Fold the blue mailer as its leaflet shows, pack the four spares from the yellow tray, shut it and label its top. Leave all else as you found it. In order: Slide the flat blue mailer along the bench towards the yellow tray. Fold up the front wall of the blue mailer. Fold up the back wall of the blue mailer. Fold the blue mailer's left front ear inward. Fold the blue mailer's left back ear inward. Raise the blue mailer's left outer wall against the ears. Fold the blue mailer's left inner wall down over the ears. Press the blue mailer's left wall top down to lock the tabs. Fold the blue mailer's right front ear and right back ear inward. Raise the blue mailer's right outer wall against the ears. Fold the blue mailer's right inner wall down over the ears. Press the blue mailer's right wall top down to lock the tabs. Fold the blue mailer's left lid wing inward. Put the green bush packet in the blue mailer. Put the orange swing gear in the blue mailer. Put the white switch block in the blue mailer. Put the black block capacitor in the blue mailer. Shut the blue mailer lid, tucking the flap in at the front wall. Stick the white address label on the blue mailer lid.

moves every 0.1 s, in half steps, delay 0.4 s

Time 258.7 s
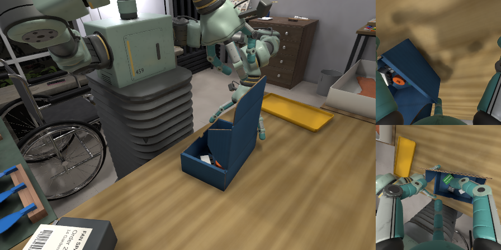C534 R527551377545588515424547455050t500467647i529517646m472516647e433513353 L539617411490598486557517581142t500604631i590448632m410448633e573565483

hold
R511502491505500504500t500508500i493496500m507496500 Lt500489508i492504506m508504506
R531510474515502512500t500512500i490494500m510494500 Lt500486510i489506508m511506508
R549524462521502518500t500512500i490494500m510494500 Lt500487510i490506508
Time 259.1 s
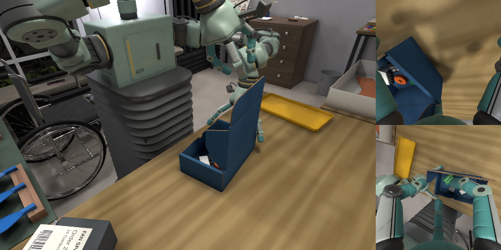C534 R527551377545588515424547455050t500467647i529517646m472516647e433513353 L538617410490598486556518581142t500604631i590448632m410448633e573565482

R552536458523502518500t500512500i490494500m511494500 Lt500496503i497502503
R540548470519500514500t500502499i498499499m503498499 Lt500497502i500500499m500499500
R520552483t500504499i495497498m505497498 Lt500500499i496502502m502501501
R504554495t500503500i496497500m504498500 Lt500495502i489506506m508505505
R496556500i497498501m499501501 Lt500490504i482510509m516510508
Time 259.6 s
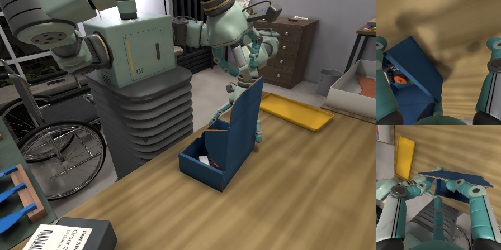C534 R533554372538590523420544460025t500481647i519511647m482511647e442516354 L538617410490598486556518581142t500591642i583452638m418453639e573565482

R493554504i498499501m498502501 Lt500486505i477513510m521512509
R493556504t500501499i499500499m502499499 Lm520511508
R496546505t500503499i496498498m506497498 Lt500493502
Lm518506507
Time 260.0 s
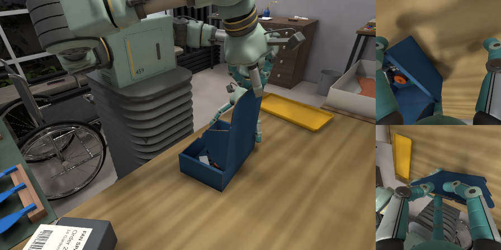C534 R536562370535590527418543462016t500484646i515508646m486508646e445521353 L538617410490598485557518580142t500588642i581453639m419454640e573565482

Lt500512497i499497502m500496502
Lt500513496i499496502
Lm502496501
Rm502499500 Li494499503m506498503
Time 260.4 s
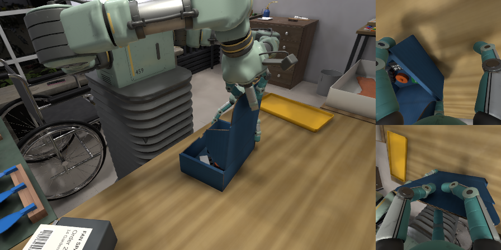C534 R535570370535590527418544462011t500487646i512507645m488507646e444526351 L538616410489598485557518580142t500575647i577459642m423460642e573565482

R498500501 Li492501505m508499504
R498500501499500498500t500502499i498499499m503498499 Li490502505m509500504
R500500500490500485500t500504498i496498498m505497497 Li489503506m510501505
R502500499481500470500i496497498 Li488503506m512502505
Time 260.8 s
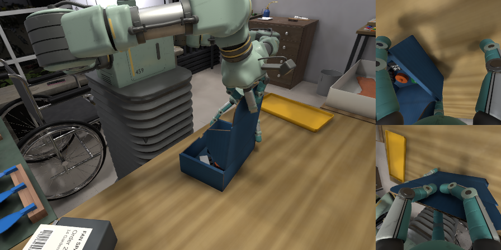C534 R535571370535590527418544462008t500488646i510506645m490506645e444526351 L539617410490598485556518580142t500588643i582454640m418455641e573565483

R502500496472500456500t500504498i496498498m506497497 L498504501i487504506m512503505
R502500496470498448500t500504498i496498498 Li486504506m513503505
R502504496469496444500t500505498m508497497 Li485505506m513503505
R502506496470494441500 Li485504506m513503505
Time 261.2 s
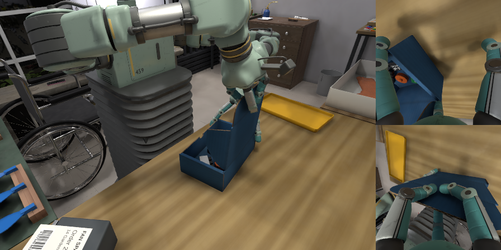C534 R535571370538589525420545461006t500489645i509505644m490505645e441527349 L539616410489598485556519580142t500588643i582453640m419453641e573565483

R504508495470492441500e440546472 Li486504506m513504506
R506512494471492440500 Li486504506
R511516491474488441500t500504498i499500499m507497497 Li486504507m514504507
R516520488474486441500i499500500m506497498
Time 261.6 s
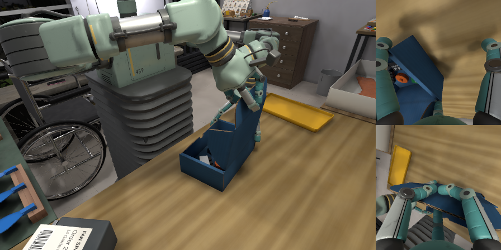C534 R536571369561579511434558452004t500489645i506504643m489505645e431531345 L538616410489598485556519580142t500588643i579455641m421454641e573565483

R520524483474484441500i500500501 Li485505507m516505508
R525530480473482442500t500505498i498499500m507497498
R527534478474480443500t500506497i497499498m507496497 Li483506508m517505508
R527534478474480448500t500506498i498499499e486644504 Lm518505508
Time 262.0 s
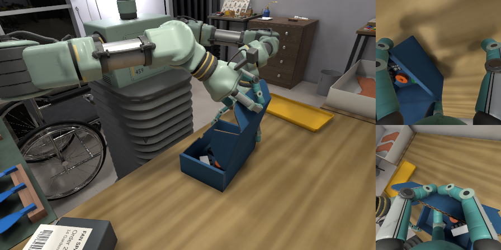C534 R538572368582557504456566439004t500488645i506504643m490505644e423540341 L539616410489598485556519581142t500588643i578455642m420454641e573565483

R519528481481486462500t500505498i500501499m504498498 Li482506508m519505508
R511518488488492477500t500504498i500501500m504498499 Li482507508
Rt500504498m503499499 Li481507508m520504508
Li480507508m521504508
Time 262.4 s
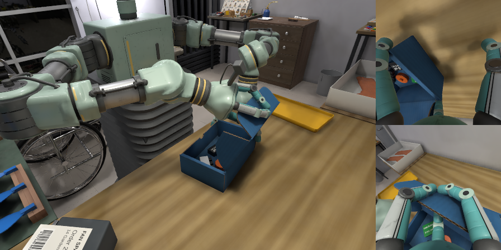C534 R542576365595531506483566426004t500488646i506503643m491505644e420560339 L538616410490598484556519581142t500588643i579454642m420456642e573565483

Rt500506498i498501500m505498499 Li480508508m522504508
R499500498t500506497i497500499m506497498 Li479508508
Rt500507497 Lm523504508
R496494500503506508500t500504498i500501500m503498499 Li479507508
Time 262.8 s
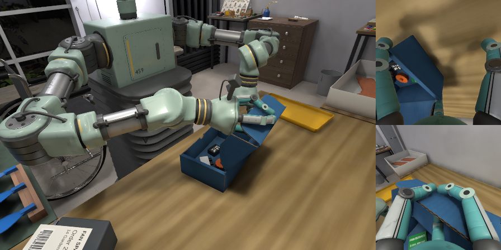C534 R544578364598519509495562422005t500487646i507503643m491505644e419569340 L539616410489598484556519581142t500588643i579455642m420456642e573565483

R492482505507514519500t500492500i510508502m492505501e516472499 Lm523503508
R487470513511522533500t500479501i522514504m480512503e524442497 Lm524503508
R485462517514528541500t500476500i524516503m477515502e538420500 Li478507508
R482460521514530548500t500480500i522513501m477515502 Lm524502508
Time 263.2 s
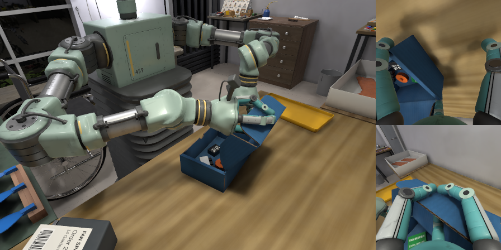C534 R544578363598519508494562422004t500487646i507502643m491505644e419569340 L539616410490598484556519581142t500588643i578456642m422457642e573565483

R481460522515532550500t500491500i516510500m482513501 Lm525502507
R477458524514532555500i509505500m487510500 Li478506508
R472458530510534560500i501500500m492507500
R466456533508534566500t500501500i496498500m500501500 Lm524502508
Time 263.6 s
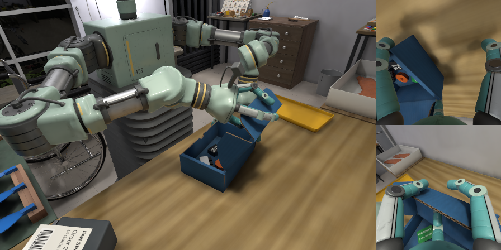C534 R542574365592538498472564429052t500464646i530517646m472515646e423558340 L539616410490598484556519581142t500588643i577456642m422456642e573565483

R463458535507532571500m505496500
R462454533507530574500m507495501 Li477506508m525502508
R462450533507526574500i498499500
R474442526510520572500m503498500 Li477505509
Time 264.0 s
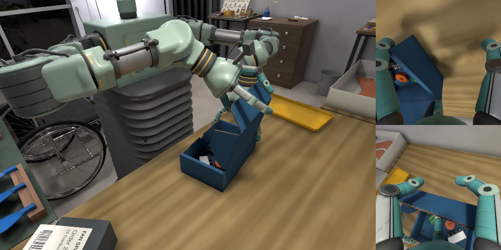C534 R537568369571569485437552443068t500462647i535520646m460524646e433537344 L539616410490598484556519581142t500588643i577456642m423456642e573565483

R493438511517514568500 Lm526504509
R519446493523508559500
R542468473524502546500 Li476506509
R553490464521500534500 Li475506509m527505509
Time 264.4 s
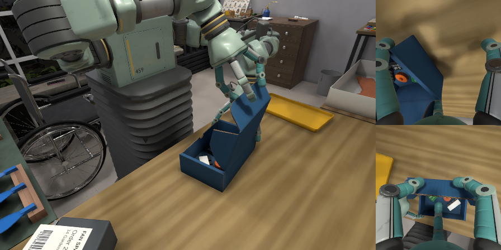C534 R531561374535592481414524455061t500462647i533519646m466519647e445516355 L539616410490598484556519581142t500588643i578456642m423455642e573564483

R542500469513500520500
R523502481506500510500 Lm527506509
Li474506508
Lm528507509
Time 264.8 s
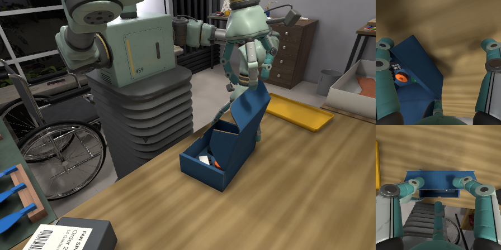C534 R535556371511599492409507459060t500462647i533519646m467519646e459509369 L539616410490598484556519581142t500588643i578456642m423454642e573564483

Li474507508
Li475506508m528507510
R508508490
R524524475501502502500
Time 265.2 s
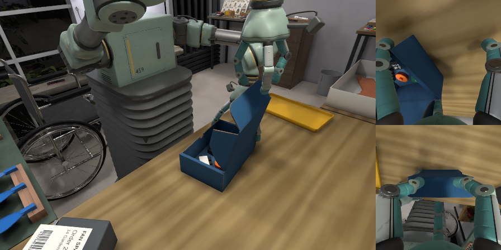C534 R538557369507600495409504459060t500462647i533519646m467519646e465511373 L539616410490598483556519580142t500588643i576457643m423455642e573564483

R522536474 Li476505508m529508510
R498538494
R465530520
R441520537 Lm530508509
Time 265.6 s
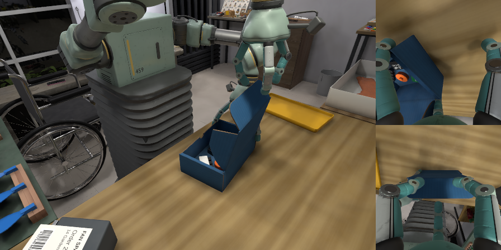C534 R540558368507600495409504459060t500462647i533519646m467519646e466512373 L539616410490598483556519580142t500588643i576457643m422455642e573564483

R432516546502500499500 Lm530509509
R430518547 Lm531509509
R433524547 Li475504508
R436530545 Lm530508509
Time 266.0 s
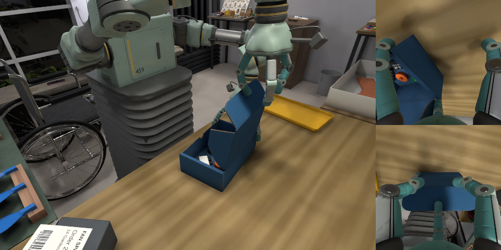C534 R537564368506600495409503460060t500462647i533519646m467519646e464514370 L539616410490598483556520580142t500588643i577456643m422455642e573564483

R438538544m499501501 Li475504509
R440544540
R444550538 Li474504509m530508509
R450554534
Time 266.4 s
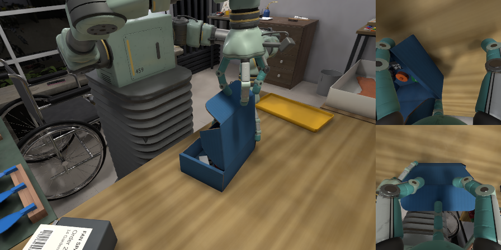C534 R526568377506600495409504460059t500462647i533519646m468519646e455514362 L539616410490598483557519580142t500588643i577457643m423456643e573564483

R462546526
R477532517m497502501 Li472505509
hold
Rm498502500 Lm531507509
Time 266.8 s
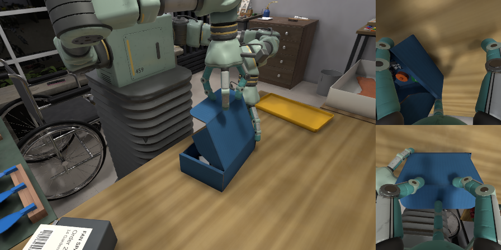C534 R518575382506600496409504460059t500462647i533519646m469518646e450517357 L539616410490598483557519580142t500588643i578456643m423456643e573564483

Ri503498502 Li472505508
Ri504497502 Li471505508
Ri505497502m501500500
R502504499i506497502m501499500 Li472504508
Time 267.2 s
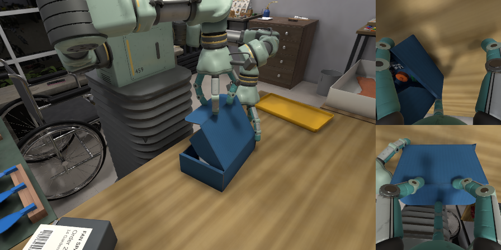C534 R515578384506600495408504460060t500462647i530521645m465520647e449519356 L539616410490598483557519580142t500588643i578456643m423456643e573564483

R500506500499498498500i507496502m502499500
R493518504488498484500i508496502
R486534509478498469500m502498500 Li473503508m532507510
R483552511472500459500i502499500m502498500
R481560512473500458500i498501499
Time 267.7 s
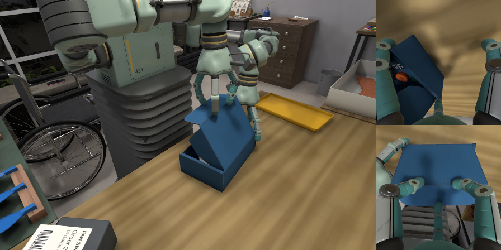C534 R515578385506600495408503460060t500462647i529521646m465520647e449519356 L539616410490598483556519580142t500588643i576457643m423456643e573564483

R488566507479500466500i497502499
R495566503485498476500m503499499
R498562501487500482500 Lm534508510
R498554501487500482500m504498499
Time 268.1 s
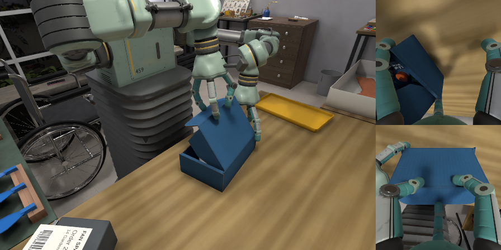C534 R513585386523596482410514458062t500462647i535517647m465520647e445522353 L539616410490598483557519580142t500588643i576456643m422456642e573564483

R497546502485500481500i499501500m505497499
R495538503485500481500t500499500i498501500m506497499
R497526502489500486500m507496499 Li473503509m535508510
Ri497501500m508496499
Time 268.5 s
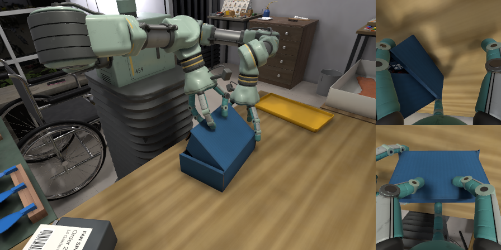C534 R513594386533591475412521457063t500462647i534519647m464520647e446527351 L539616410490598483556519580142t500588643i576456643m422456642e573564483

R502506499t500504500i493498499m507496499
R503502498499500498500t500506499i491496498m509495498 Lm536508509
Rm508495498 Li472505509
Li471505509
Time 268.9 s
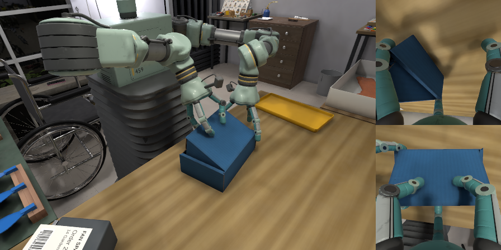C534 R512599387542585469415526455064t500462646i535519647m464521647e447530351 L539616410490598483556519580142t500588643i577455643m422456642e573564483

hold
Ri494499499 Li471506509
L498498501500500500500i470506509
R501500497
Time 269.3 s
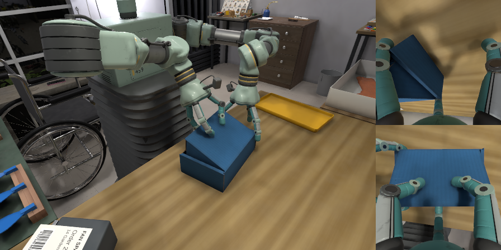C534 R512600387543585469415527455060t500464646i532516646m464522647e447530351 L539616410490598483557520580142t500588643i578455642m424457643e573564483

hold
Li470506508
L498498501500500500500m534506509
R501500497
hold
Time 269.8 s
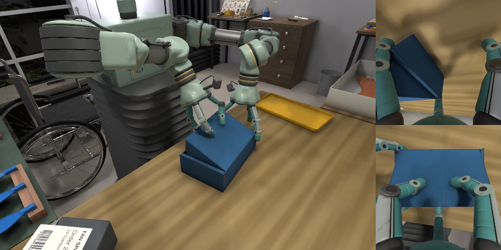C534 R512600387543585469415527455060t500464646i532515646m464522647e447530351 L539616409489598483556520580142t500588643i577456643m424457643e573565483

Lm534505509
hold
R496500500502502503500i495500499 Lt500509494i480499504m524500505
R488498507506502510500t500502500i496501500m506496499 Lt500512492i486496502m518497503
R481496512511502517500t500501500i498502500m505496499 Lt500511492i488495500m516495501
R475496516513500520500m504497499 Li489494501m512495501
R476494515512500519500 Li491494501m509497501
R483496511t500499500i500501500m501499500 Li492495501m507496500
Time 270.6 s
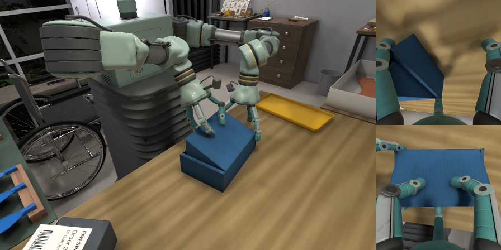C534 R512600387542585470415527455060t500464646i532515646m464522647e447530351 L539616409490598483556520580142t500595639i577456641m425456643e573565483

Li494496501m504499500
Li496496500m502499500
Rt500498501i502502501m500500501 Li497496500m499500500
Li498496500m498500500
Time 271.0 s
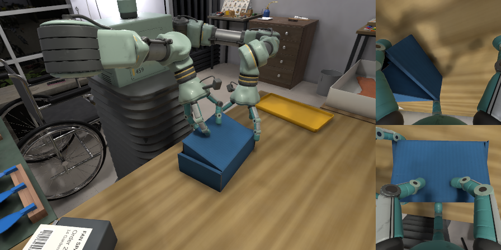C534 R509600389534590475412521457056t500464646i530517646m467519646e447530351 L539616410490598483557520580142t500600634i578451639m426450640e573565483

Rt500498500 Li500496499m497500499
Li502498499m496500499
R498498501 L498498501500500500500i504500499m495500498
Li505501499m495501498
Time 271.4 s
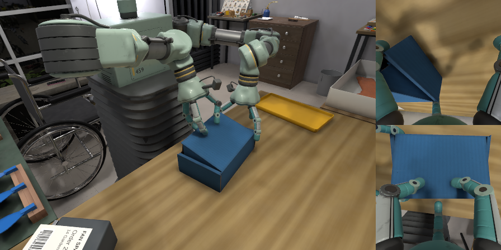C534 R508599390533591476412520457058t500463647i531518646m467519646e446530351 L539616409490598483557520580142t500600634i578449638m423448638e573565483

Rt500501500 Li506503498m495501498
L497502502502500499500m496501498
R498498501 L496506505504498500500i503502499
L496508505506498498500
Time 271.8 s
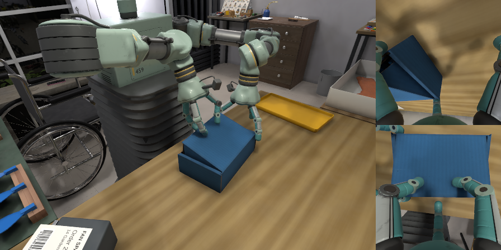C534 R508600390533591476412520457060t500461646i533519647m467519647e447530351 L539616409489598483557520580142t500600634i581447636m419449637e573564483

L496506505
Lm499500500
hold
hold
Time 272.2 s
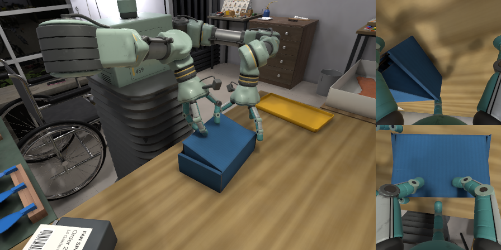C534 R508600390533591476412520457059t500462646i532519647m467519647e447530351 L539617410490598485556518581142t500600634i586450635m414450635e573565483

Ri501500500
R497502502504498502500
R495506503506498506500
R495510503507500507500
R495514503506500510500i499500500
R496514505506500510500
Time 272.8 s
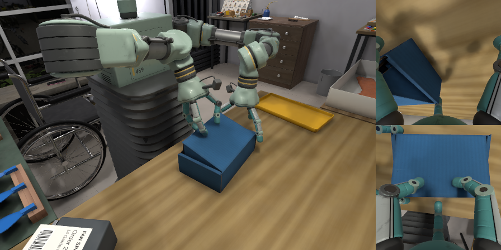C534 R508600390533591476412520457060t500462646i533519647m467519647e447530351 L539617410490598486556517581142t500600634i586450635m413450635e573565482

R496514505507500507500
R495514503506500506500i498501499
R495514503505500504500
R495518503504500507500i496501500
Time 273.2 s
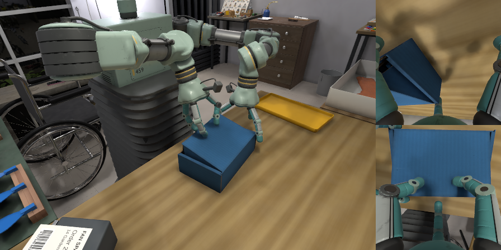C534 R507601390529593479411518457060t500462646i534518647m467519647e447531350 L539617410490598486556517581142t500600634i586450635m413450635e573565482

R493522504
R493526504504500507500
R493532504504498507500i494501501
R492536505t500500501
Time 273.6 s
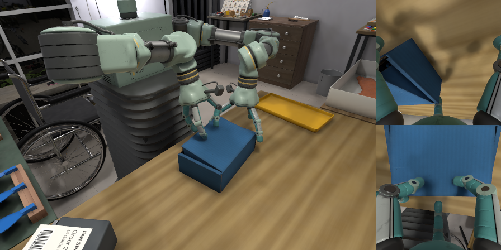C534 R507603390527595481411517458061t500462646i536519646m467519647e447533350 L538617410490598486556517581142t500600634i586450635m413450635e573565482

R492540505504498510500i493502501
R500498500500500500500i492502501
hold
Ri491503501
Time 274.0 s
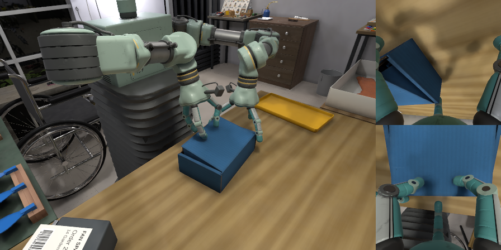C534 R507603391527595482411517458062t500462646i536518646m467519647e447533350 L538617410490598486556517581142t500600634i586450635m413450635e573565482

Ri491503501
hold
hold
R498506497 L498498497500502500500t500498502i498502502m502501501
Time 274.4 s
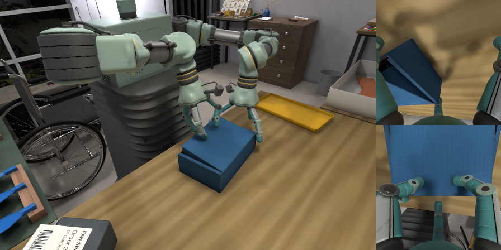C534 R508602390527594481411517458060t500462647i534519647m467519647e447532350 L539617410490598486556517581142t500600634i586450635m413450635e573565482

R501506490500502500500i493501499 L498498494t500490508i490506508m509505507
R503508486500504500500 L497498492500504500500t500488508i490506508m510506508
R505508485 L496498490500504500500t500499500i498501501m502501501
R507508489504502502500 L496500490500506500500t500500499i496502502m505503503
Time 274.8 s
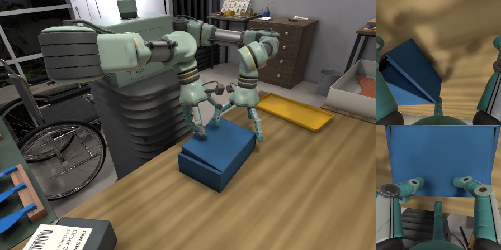C534 R508602390527594481411517458060t500462647i533520648m467519647e447532350 L538617410490598486556517581142t500600634i586450635m413450635e573565482

R510510489i500502501 L496502490t500502498
R510510489508500505500i502502501 L497500492t500495503i492503504m509503505
R511510488509500506500i504502502 Lm508502504
R513498487514500515500i506502503 L498500497502502499500
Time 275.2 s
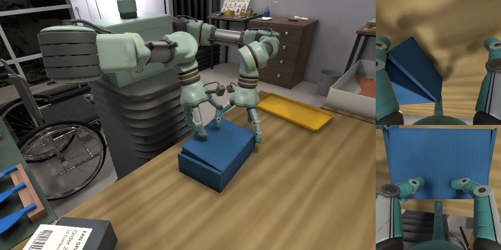C534 R508602388527594479410516459056t500462647i526519645m467519647e447532350 L538617409490598486558518579142t500594639i581454639m417454638e572565481

R515486486519500523500i507502503
R518472484523500528500i508502503
R519460485524500527500i507501501
R520448487518500522500i505500501m502499499 Li494502503
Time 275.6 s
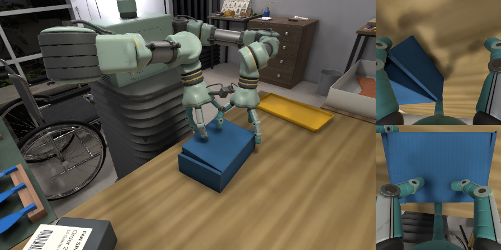C534 R510602387524595482410515460056t500462647i526520645m467519647e447533350 L538617408489598485559518579142t500590641i580456640m420456640e572565481

R519442488513500513500i502499500m503498499
R519434488i499498500
R518426487i498499499m503497499
R520422483i498499499m504496499
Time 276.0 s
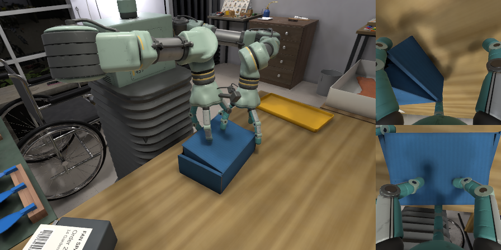C534 R512599385509599493408506461063t500462647i534521647m465521647e449531351 L538617407490598485559518579142t500589642i579455640m420456640e572564480

R523422481m505495499
R528424477m505495499
R531426478m502498500
R535428473m499501501
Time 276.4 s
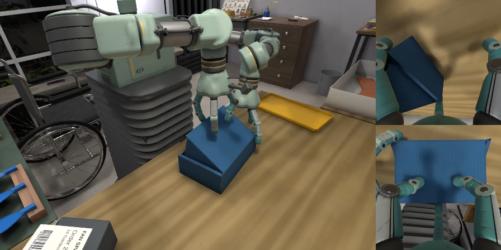C534 R515588383505600497408503461063t500462647i534519647m465522647e449524354 L538617407490598485559518579142t500589642i579455641m419456640e572564480

R537430472
R538432471
R535438473m499501500
R523456481
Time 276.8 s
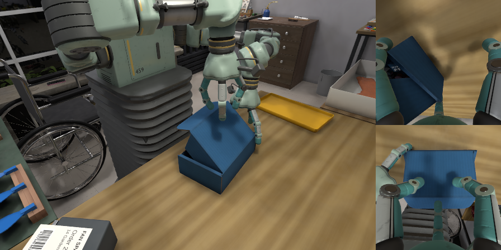C534 R521575378505600497408503461059t500462647i533519647m469517646e451517358 L538617407490598485559518579142t500589642i579455641m419456640e572564480

R512474490
hold
hold
hold
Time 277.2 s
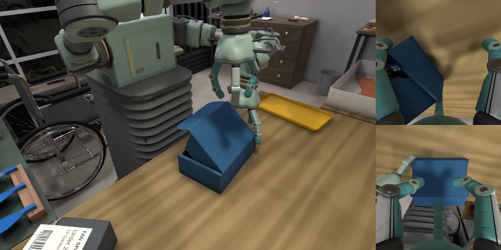C534 R526566374505600497408503461060t500462647i533519647m467519647e455512363 L538617408490598485559518579142t500589642i579455641m419456640e572564480

hold
hold
hold
hold
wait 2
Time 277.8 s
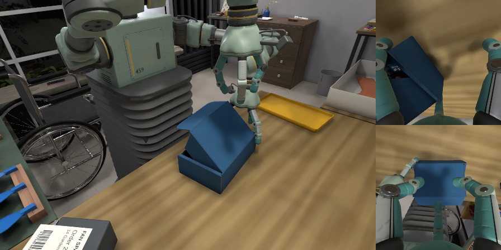C534 R528564373505600497408503461060t500462647i533519647m467519647e455512364 L538617408490598485559518579142t500589642i579455641m419456640e572564480

hold
hold
hold
hold
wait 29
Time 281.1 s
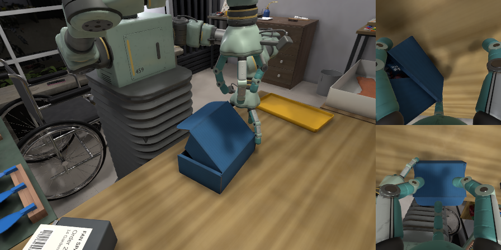C534 R528564373505600497408503461060t500462647i533519647m467519647e455512364 L538617408490598485559518579142t500589642i579455641m420456640e572564480

hold
hold
hold
hold
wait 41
